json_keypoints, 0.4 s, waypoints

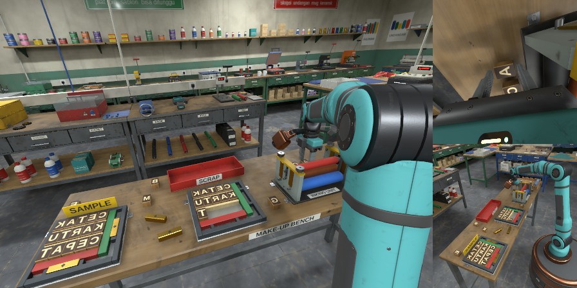R 593 -468 31, 0 0 -100, -98 20 0, 52. Camera 71 209 498, 82 -37 -43, -43 -90 -5
{"arm": {"points": [593.8, -468.4, 151.4, 628.6, -475.8, 31.3, 558.1, -461.1, 31.6]}}

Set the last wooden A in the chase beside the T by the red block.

{"arm": {"points": [594.5, -468.8, 151.2, 619.7, -474.1, 31.0, 567.8, -463.3, 31.3]}}
